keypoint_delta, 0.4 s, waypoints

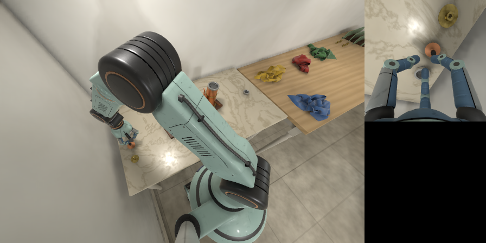R -293 630 272, 1 100 -1, -96 0 -27, 28, tips 0 -22 147, 19 11 147, -19 11 147. Base. Camera 701, 0 86 51, 100 0 0

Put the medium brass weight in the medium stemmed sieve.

R500500499505499503496500500t500499500i500500500m500500500 B443510499
